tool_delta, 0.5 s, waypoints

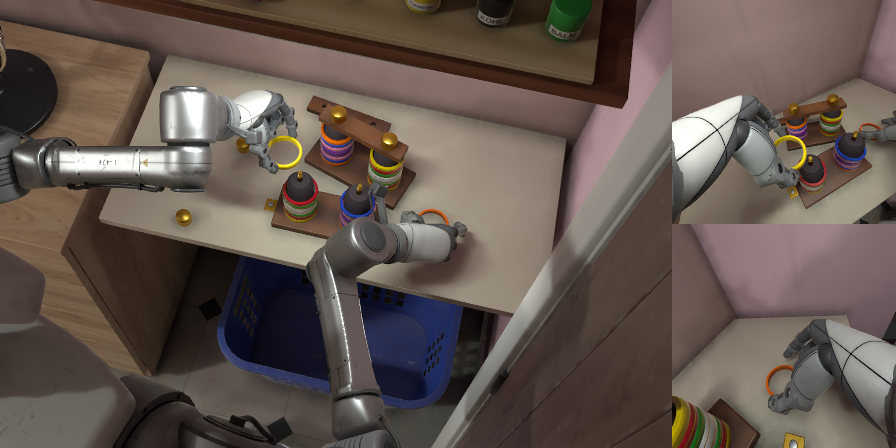R 201 1258 646, 17 72 67, 96 3 -28, 45, tips 12 9 134, 16 93 136, 7 47 80, -11 43 71. L -62 1110 701, 34 93 -14, -35 -1 -94, 37, tips 12 -12 134, 17 -83 136, 7 -47 76, -11 -44 68. Base. Camera 1287, 2 89 45, 100 -2 0

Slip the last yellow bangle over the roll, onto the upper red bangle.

R500500500500500500499t500500500i500500500m500500500r500500500 L530512518497500509485t500497500i500502500m500500500r500500500 B500500500
